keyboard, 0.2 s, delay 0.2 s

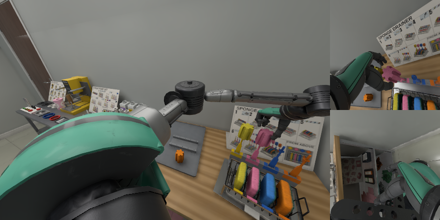R 149 719 -264, 11 9 99, 71 69 -14, 96, tips 15 -12 123, 21 106 124, 4 106 125, -13 107 122, -28 104 102. L 427 321 370, 1 100 5, -15 6 -99, 65, tips 15 -7 124, 24 -87 125, 6 -87 125, -10 -40 66, -22 -40 58. Base. Head 63 28. Camera 1420, -2 49 87, 100 4 0

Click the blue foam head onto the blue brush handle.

L> a28 r12 w19 x1 little 0 1 1
